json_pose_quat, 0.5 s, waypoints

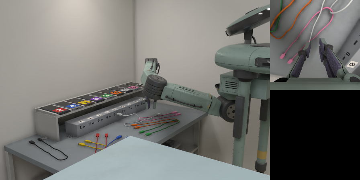R 711 -16 69, 0 0 -100, 91 41 0, 25. Base. Camera -376 1259 570, 67 -70 -23, -73 -69 -2
{"arm": {"position": [0.711, -0.016, 0.069], "rotation": [0.001, 0.542, 0.840, -0.001], "gripper": 0.025}, "base": [0.000, 0.000, 0.000]}

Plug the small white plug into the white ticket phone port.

{"arm": {"position": [0.699, -0.055, 0.052], "rotation": [0.001, 0.650, 0.760, 0.000]}, "base": [-0.001, 0.000, 0.000]}
